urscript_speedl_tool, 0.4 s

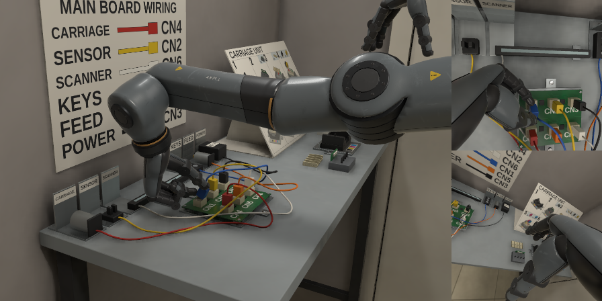R 326 69 875, 0 100 0, -65 0 76, 96, tips 17 -13 122, 29 106 124, 6 107 125, -18 107 121. L -51 336 784, 77 54 33, 60 -79 -11, 7, tips 14 -25 125, 24 -53 123, 6 -44 70, -13 -40 62. Base. Camera 378, 1 31 95, 100 -3 0

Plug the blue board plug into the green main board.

speedl(in_tool([0.000, 0.000, 0.000, 0.00, 0.00, 0.00]), a=5) # right
rq_move(0) # right
set_thumb([0.000, 0.000, 0.000]) # right
set_index([0.000, 0.000, 0.000]) # right
set_middle([0.000, 0.000, 0.000]) # right
set_ring([0.000, 0.000, 0.000]) # right
speedl(in_tool([-0.009, 0.002, 0.000, -0.04, 0.01, -0.06]), a=5) # left
rq_move(255) # left
set_thumb([0.000, 0.000, 0.000]) # left
set_index([0.002, 0.000, 0.002]) # left
set_middle([0.000, 0.000, 0.000]) # left
set_ring([0.000, 0.000, 0.000]) # left
set_base([0.000, 0.000, 0.000])
